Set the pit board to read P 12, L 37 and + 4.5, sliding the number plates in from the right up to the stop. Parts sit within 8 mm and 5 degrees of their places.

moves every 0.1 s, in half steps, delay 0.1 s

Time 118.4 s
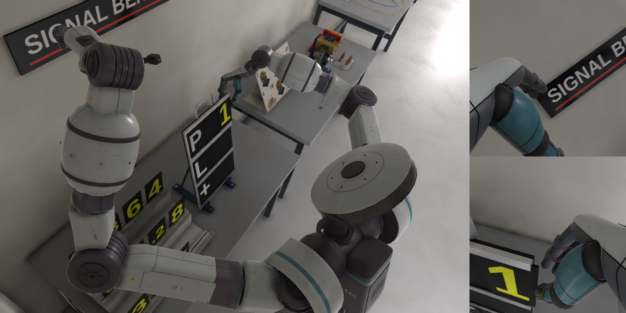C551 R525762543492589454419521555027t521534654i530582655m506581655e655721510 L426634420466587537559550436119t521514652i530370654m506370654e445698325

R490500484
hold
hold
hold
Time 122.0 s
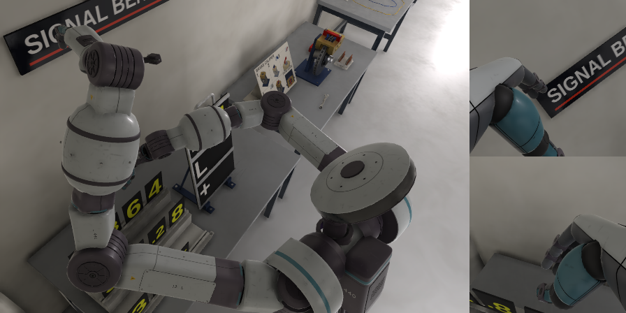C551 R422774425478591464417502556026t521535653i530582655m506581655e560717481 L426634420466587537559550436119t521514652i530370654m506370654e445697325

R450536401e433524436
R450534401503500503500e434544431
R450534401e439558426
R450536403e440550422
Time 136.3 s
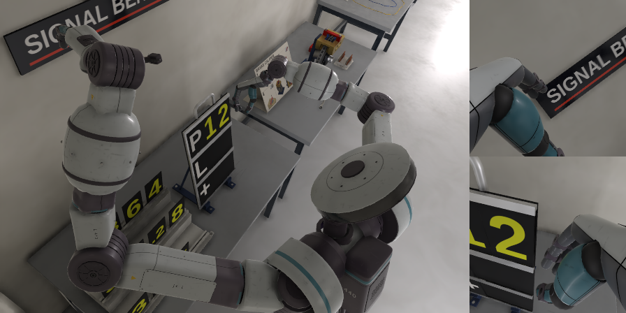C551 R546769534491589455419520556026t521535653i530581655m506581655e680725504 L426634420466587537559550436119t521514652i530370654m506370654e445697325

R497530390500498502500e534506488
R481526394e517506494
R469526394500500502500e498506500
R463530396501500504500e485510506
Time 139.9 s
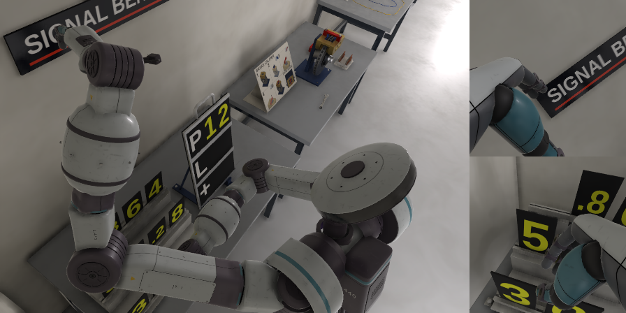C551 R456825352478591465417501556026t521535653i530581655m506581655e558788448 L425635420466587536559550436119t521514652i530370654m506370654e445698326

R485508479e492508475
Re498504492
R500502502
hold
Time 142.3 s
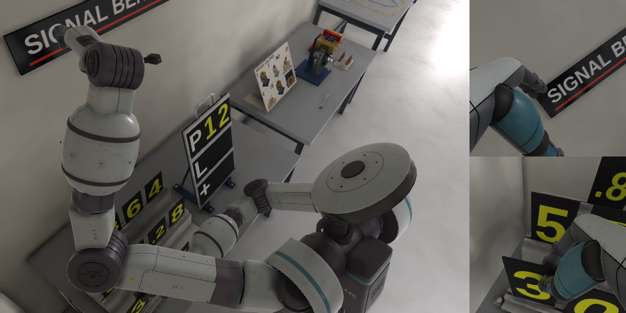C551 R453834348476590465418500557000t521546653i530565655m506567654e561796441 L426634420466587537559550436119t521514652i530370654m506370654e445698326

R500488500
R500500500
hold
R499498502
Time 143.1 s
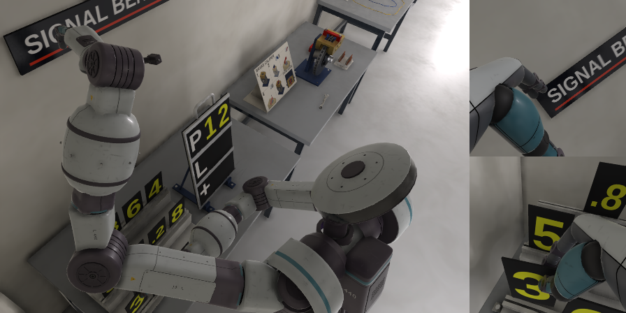C551 R450829353476590465418500557000t521546653i530565655m506567654e561793446 L426634420466587537559550436119t521514652i530370654m506370654e445698326

R538462598500500498500e546480584
R550464597e557484583
R557470595497502497500e565486583
R558474597e570484580
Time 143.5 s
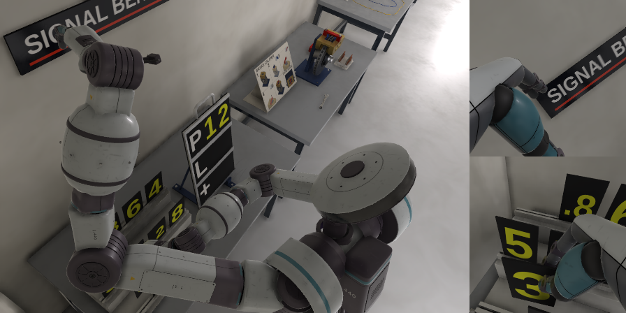C551 R459821373476591465418501557000t521546653i530565655m506567654e573790463 L426634420466587537559550436119t521514652i530370654m506370654e445698326

R556478598497500497500e574482579
R558480597497500497500e579480574
R560482597497502495500e583478571
R560480599e584472568
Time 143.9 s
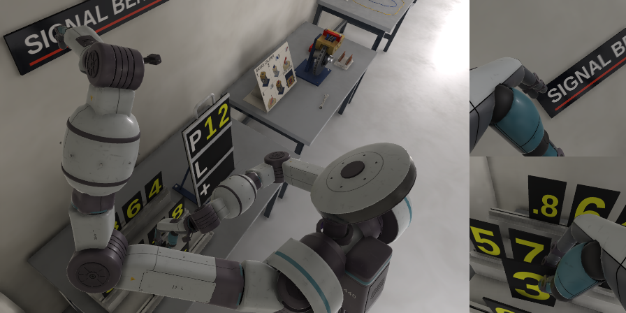C551 R471816393477590463419503558000t521546653i530565655m506567654e589786478 L425635420466587537559550436119t521514652i530370654m506370654e445698325

R562482596497500497500e589472565
R562482596497500495500e592470560
R560480597497502495500e593466554
R560482597497502495500e594464550
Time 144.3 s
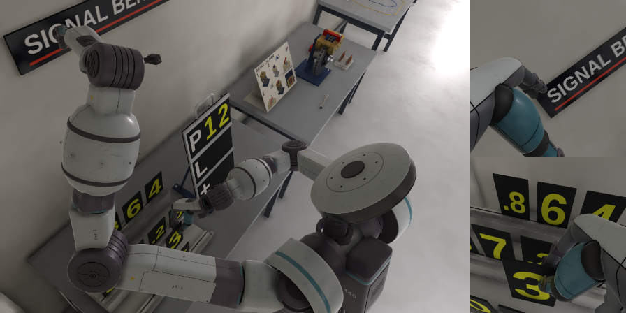C551 R484812413479590462419506559000t521546653i530565655m506567654e608780491 L426634420466587537559550436119t521514652i530370654m506370654e445698325

R562484596t502511496e597462547
R562482596497500497500e598460542
R562482596497502495500e599456536
R562482596497502495500e598454530
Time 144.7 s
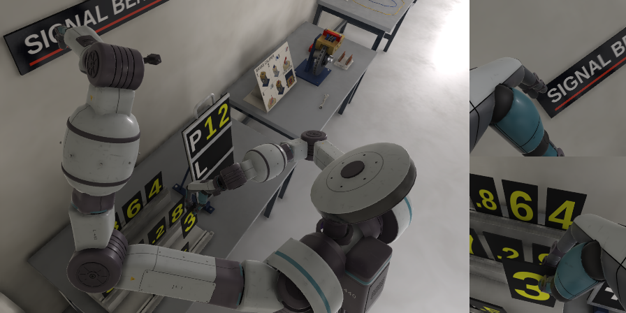C551 R497809433481590461420509559000t521546653i530565655m506567654e629772500 L425634420466587537559550436119t521514652i530370654m506370654e445698326

R562482596497502497500e598454524
R562484596497500497500e597456518
R560482597497500495500e594452515
R560480597495502495500e591452509
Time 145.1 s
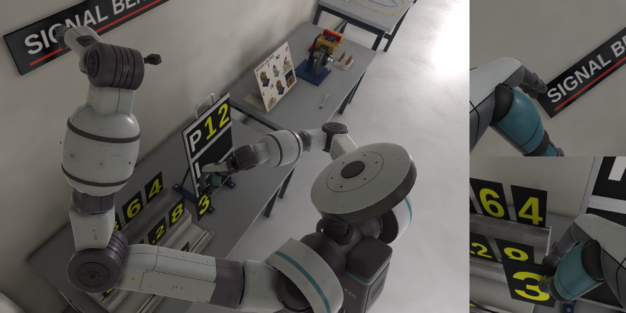C551 R510805453483590459421512560000t522546653i530565655m506567654e650762504 L426634420466587537559550436119t521514652i530370654m506370654e445698325

R562480596e589454504
R562484596497502497500e586456500
R562482596e579456496
R560482597497502497500e574458493
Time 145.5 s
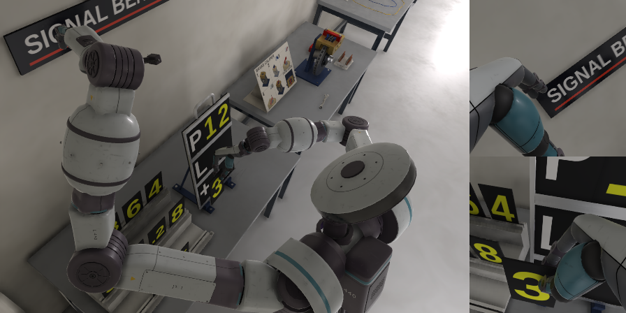C551 R523801473484589457422515561000t521546653i530565655m506567654e668753504 L426634420466587537559550436119t521514652i530370654m506370654e445698325

R560484597497502497500e568462492
R558484599e561464490
R558484599497500497500
R555480600
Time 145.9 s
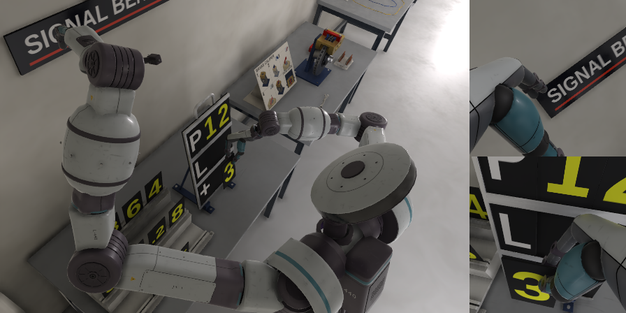C551 R536798493486589456423518561000t521546653i530565655m506567654e681745502 L425635420466587536559550436119t521514652i530370654m506370654e445698326

R553486601499502496500
R549488603
R538486608
R531492612e500490502
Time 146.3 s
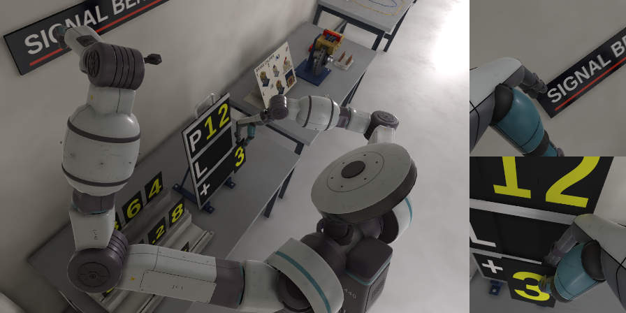C551 R547794514487588455423520561000t521546653i530565655m506567654e687742500 L426634420466587537559550436119t521514652i530370654m506370654e445698325

R515494614e481496508
R502498615e462502515
R487500608
R478504600
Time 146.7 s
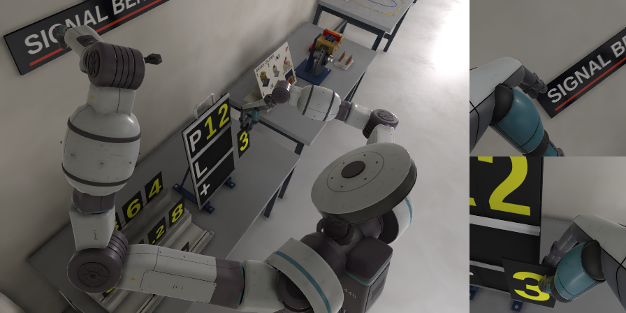C551 R550793538487588455423520561000t521546653i530565655m506567654e681742502 L426634420466587537559550436119t521514652i530370654m506370654e445698326

R475504578
R480504554
R488502528
hold
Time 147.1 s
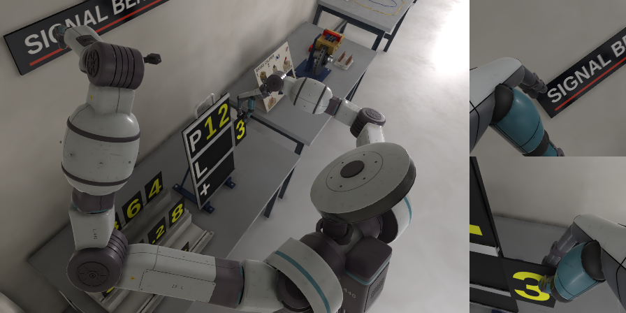C551 R545794552487588454423520561000t521546653i530565655m506567654e671745505 L425635420466587536559550436119t521514652i530370654m506370654e445698326

hold
hold
hold
R499500496502502501500
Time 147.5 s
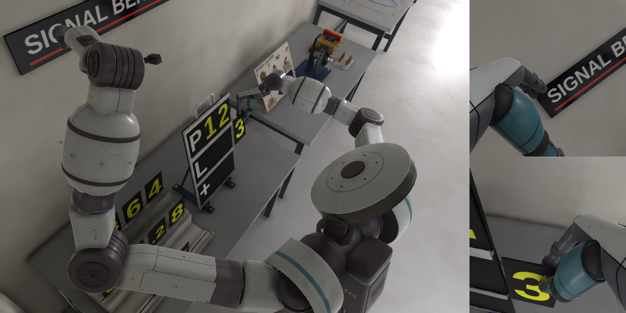C551 R545794553487588455423520561000t522546653i530565655m506567654e671745505 L426634420466587537559550436119t521514652i530370654m506370654e445698326

R496498493
R496498491502502501500
R493498489
R493500489t503511497m500497499
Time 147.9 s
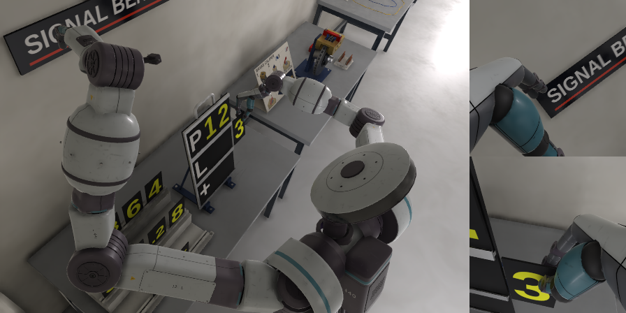C551 R545794551486589457424518562000t522546653i530565655m506567654e673745505 L426634420466587537559550436119t521514652i530370654m506370654e445698326

R493500489
R493500489
R494500491
R493500489
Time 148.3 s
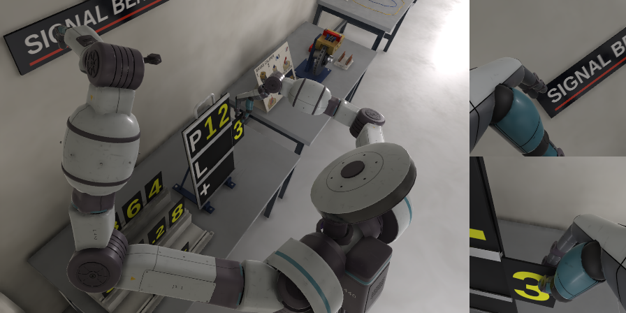C551 R543794549486589457424518563000t522546653i530565655m506567654e672745505 L425634420466587536559550436119t521514652i530370654m506370654e445698326

R493500489498500500500
R491500490
R494500493
R497500497
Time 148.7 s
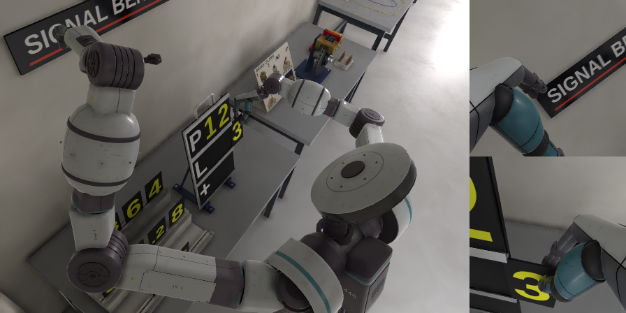C551 R542794547486589456424519562000t522546653i530565655m506567654e672745505 L426634420466587537559550436119t521514652i530370654m506370654e445698326

R500500500
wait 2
R494500493
R488500484
R481500474502500500500e495494503
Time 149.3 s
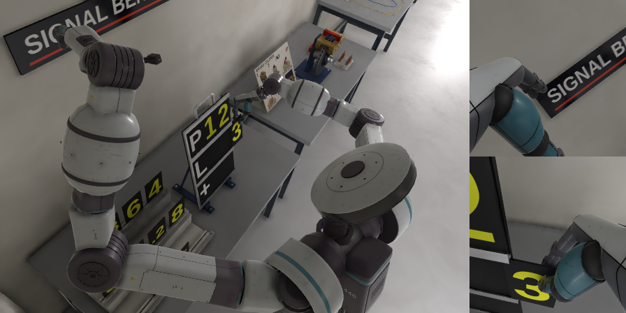C551 R541794546485589456424519562000t522546653i530565655m506567654e672745505 L426634420466587537559550436119t521514652i530370654m506370654e445698326

R478498468
R481498472
R487500480t502509497i499494497m500498499
R494500491t501503499i500498499m500499500
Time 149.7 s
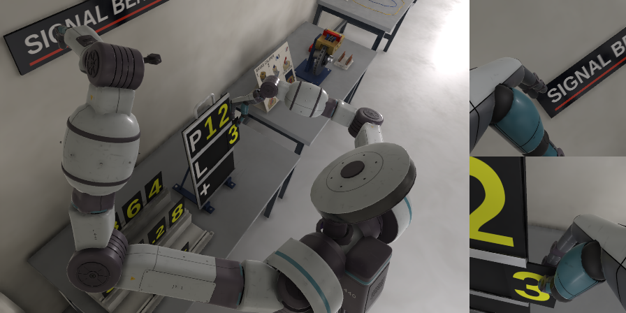C551 R537794540486589457424518563000t522546653i530565655m506567654e671745505 L425634420466587537559550436119t521514652i530370654m506370654e445698326

Rt500499500i500501500m500501500
hold
R500500500t500499500i500501500m500501500
Ri500501500m500501500
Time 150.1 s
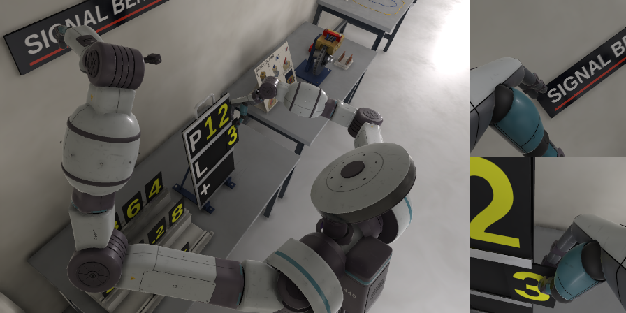C551 R536794540486589457424518563003t522544653i530567655m506568655e670745505 L426634420466587537559550436119t521514652i530370654m506370654e445698326

Rt500497500i500503500m500503500
Rt500494500i500508500m500507500
Rt500491500i500512500m500510500
Rt500491500i500511500m500510500
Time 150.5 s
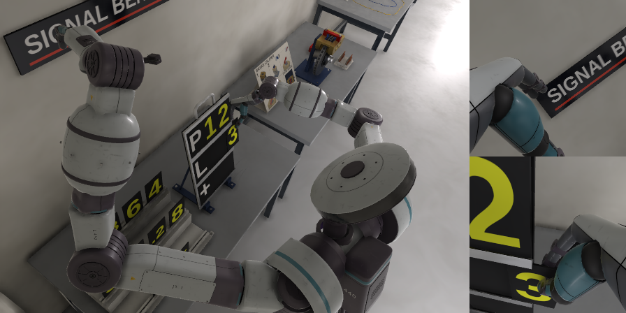C551 R536794540486589457424518563012t521540653i530572655m506573655e670745505 L426634420466587537559550436119t521514652i530370654m506370654e445698326

Rt500495500m500506500
Rt500499500
R503502503500498500500
R510510518500494498500
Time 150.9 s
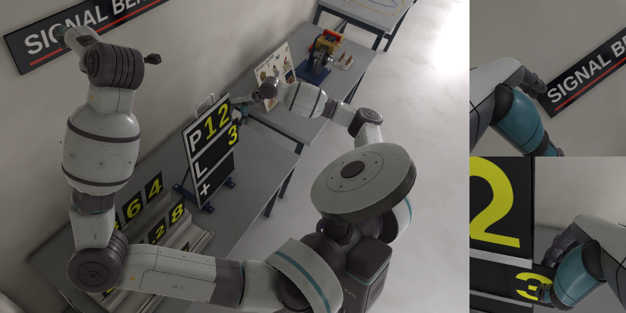C551 R536794540486589457424518563027t521534653i530581655m506581655e670745505 L426634420466587537559550436119t521514652i530370654m506370654e445698326

R517518537497490497500
R516526552497488497500
R510532553497488497500
R493528530
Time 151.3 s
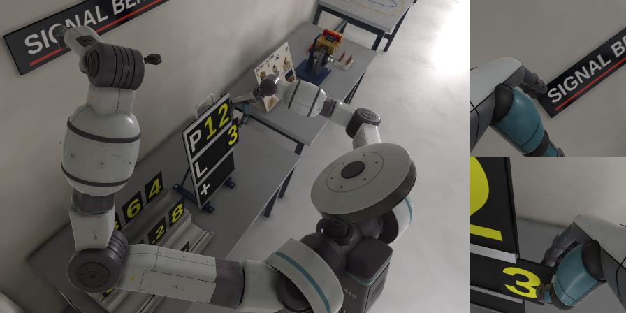C551 R540798548491589454420521557026t521534653i530581655m506581655e666747506 L426634420466587537559550436119t521514652i530370654m506370654e445698326

R477518499
R470508468502500500500
R470500450e498496500
R475498446
